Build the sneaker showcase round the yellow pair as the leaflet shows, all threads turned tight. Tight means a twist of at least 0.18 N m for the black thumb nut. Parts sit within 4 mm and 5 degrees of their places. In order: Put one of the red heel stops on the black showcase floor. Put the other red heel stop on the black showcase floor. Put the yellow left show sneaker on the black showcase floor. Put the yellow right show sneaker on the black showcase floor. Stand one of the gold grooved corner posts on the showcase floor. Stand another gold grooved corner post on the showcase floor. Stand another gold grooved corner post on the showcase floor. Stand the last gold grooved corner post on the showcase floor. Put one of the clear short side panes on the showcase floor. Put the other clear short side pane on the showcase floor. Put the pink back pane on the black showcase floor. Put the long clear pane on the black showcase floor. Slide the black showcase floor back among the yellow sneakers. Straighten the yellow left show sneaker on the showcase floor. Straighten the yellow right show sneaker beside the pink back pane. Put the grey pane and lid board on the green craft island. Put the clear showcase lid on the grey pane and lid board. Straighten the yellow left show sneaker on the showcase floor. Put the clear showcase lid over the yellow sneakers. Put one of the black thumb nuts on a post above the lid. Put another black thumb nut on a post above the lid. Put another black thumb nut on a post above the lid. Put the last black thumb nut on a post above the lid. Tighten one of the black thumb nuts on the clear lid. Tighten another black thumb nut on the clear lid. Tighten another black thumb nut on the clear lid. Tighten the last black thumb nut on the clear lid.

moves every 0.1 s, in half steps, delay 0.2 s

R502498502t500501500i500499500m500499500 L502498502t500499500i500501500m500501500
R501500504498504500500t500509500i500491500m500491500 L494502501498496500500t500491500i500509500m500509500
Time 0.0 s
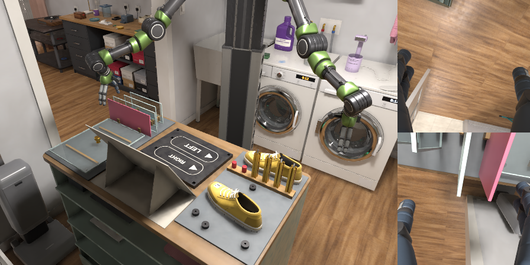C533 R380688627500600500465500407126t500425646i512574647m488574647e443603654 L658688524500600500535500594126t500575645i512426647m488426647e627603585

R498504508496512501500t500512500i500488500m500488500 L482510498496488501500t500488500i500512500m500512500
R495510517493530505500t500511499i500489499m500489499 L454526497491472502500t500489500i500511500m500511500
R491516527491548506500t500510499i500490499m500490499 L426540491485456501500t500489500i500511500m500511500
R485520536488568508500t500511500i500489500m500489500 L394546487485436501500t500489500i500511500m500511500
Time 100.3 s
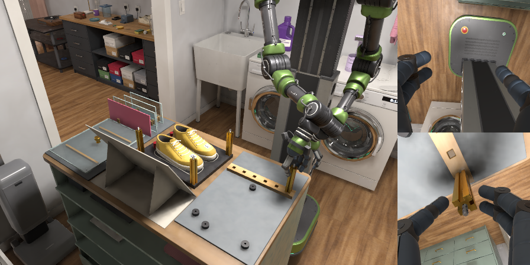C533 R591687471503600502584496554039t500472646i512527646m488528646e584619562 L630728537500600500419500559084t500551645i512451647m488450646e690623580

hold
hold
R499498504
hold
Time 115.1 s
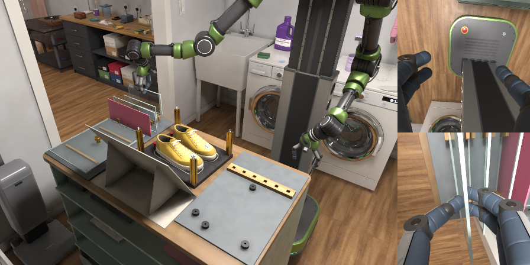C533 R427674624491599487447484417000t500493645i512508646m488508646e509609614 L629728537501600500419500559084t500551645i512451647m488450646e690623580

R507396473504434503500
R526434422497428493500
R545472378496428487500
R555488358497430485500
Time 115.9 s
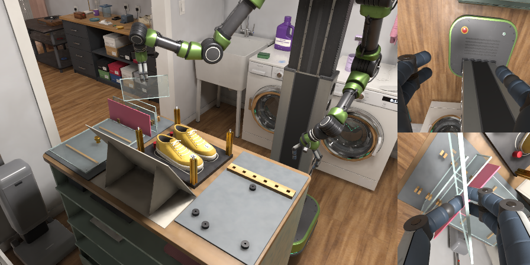C533 R433651604505599485517484403000t500493645i512508646m488508646e517615605 L629728537501600500419500559084t500551645i512451647m488450646e690623580

R568476363498436498500
R563474368498436498500
R551478388500444498500
R540488414500454498500
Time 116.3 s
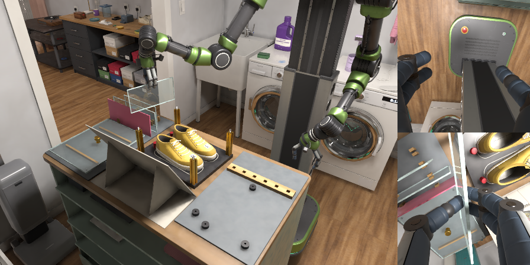C533 R445648578512599488553483417000t500493645i512508646m488508646e525619596 L629728537501600500419500559084t500551645i512451647m488450646e690622580

R524512452500472498500
R509532484
R504530501
hold
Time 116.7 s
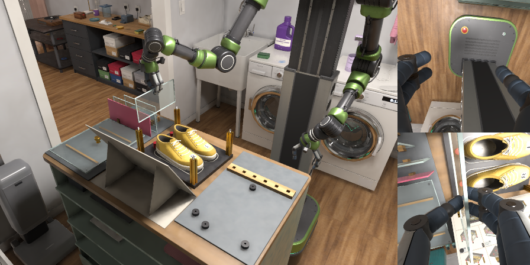C533 R453647561516598493575483436000t500493645i512508646m488508646e529620590 L629728537501600500419500559084t500551645i512451647m488450646e690622580

Rt500525486m500479489
R502498500500502502500
hold
hold
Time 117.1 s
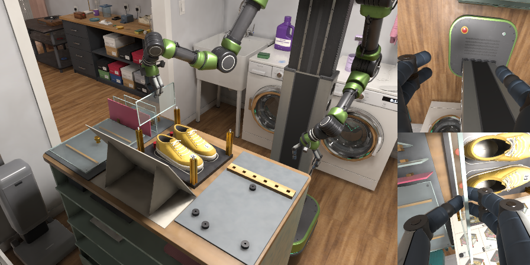C533 R453650561516598493576483437000t500493645i512508646m488508646e530621590 L629728537501600500419500559084t500551645i512451647m488450646e690622580

R505498503
R507502504
R507510504
R506516501
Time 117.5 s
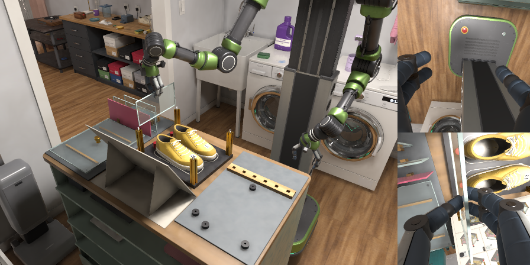C533 R453650561516598493575483436000t500493645i512508646m488508646e530621591 L629728537501600500419500559084t500551645i512451647m488450646e690622580

R504518501
R502516500
R502510498
R501506496
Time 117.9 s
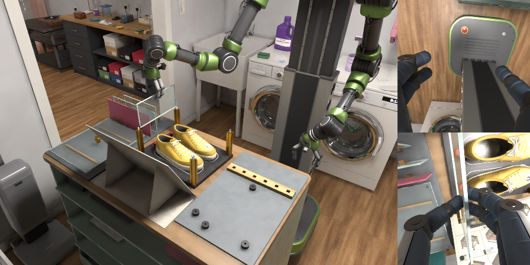C533 R453653561516598493575483436000t500493645i512508646m488508646e531622591 L629728537501600500419500559084t500551645i512451647m488450646e690622580

R501502496
R500504498
R502506500
R504512501
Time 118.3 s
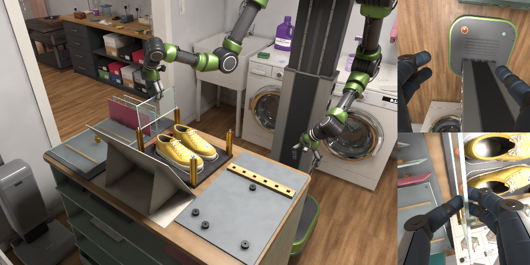C533 R453655561516598493575483436000t500493645i512508646m488508646e532622591 L629728537501600500419500559084t500551645i512451647m488450646e690622580

R507514505496500501500
R508514510493500503500
hold
hold
